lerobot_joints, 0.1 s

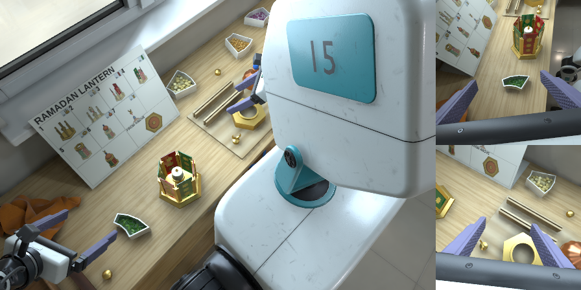R joints 88 83 -100 133 -117 47 31, 449 -248 173, 54 31 -78, 49 -87 -1, 91. L joints -1 56 29 115 -80 98 -44, 384 330 243, 28 -61 -74, -91 -41 0, 128. Torso joints 385. Base. Camera 18 248 978, 37 -35 -86, -69 -72 0
{"right_j1.pos": 87.8, "right_j2.pos": 82.5, "right_j3.pos": -100.0, "right_j4.pos": 133.3, "right_j5.pos": -117.3, "right_j6.pos": 46.6, "right_j7.pos": 31.2, "right_grip.pos": 71, "left_j1.pos": -1.3, "left_j2.pos": 56.5, "left_j3.pos": 28.9, "left_j4.pos": 115.3, "left_j5.pos": -79.5, "left_j6.pos": 97.9, "left_j7.pos": -43.7, "left_grip.pos": 100, "t1.pos": 385.4, "forward.pos": 0.0, "left.pos": 0.0, "turn_left.pos": 0.0}

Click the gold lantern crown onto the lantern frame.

{"right_j1.pos": 84.9, "right_j2.pos": 90.0, "right_j3.pos": -101.1, "right_j4.pos": 128.7, "right_j5.pos": -109.0, "right_j6.pos": 38.6, "right_j7.pos": 13.7, "right_grip.pos": 91, "left_j1.pos": -1.1, "left_j2.pos": 56.6, "left_j3.pos": 28.8, "left_j4.pos": 115.3, "left_j5.pos": -79.5, "left_j6.pos": 97.9, "left_j7.pos": -43.6, "left_grip.pos": 100, "t1.pos": 385.5, "forward.pos": 0.1, "left.pos": 0.0, "turn_left.pos": 0.0}
